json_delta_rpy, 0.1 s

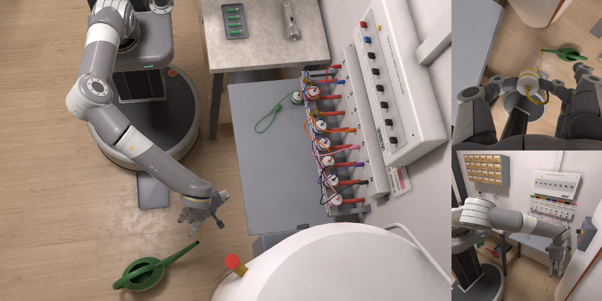R 681 260 87, 1 16 -99, 46 -87 -14, 32, tips 0 -27 157, 30 98 176, 0 29 160, -30 102 174. Base. Camera 955 191 1597, -30 9 -95, 11 99 6

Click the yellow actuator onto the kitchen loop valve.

{"arm": {"grip": 0.12}}
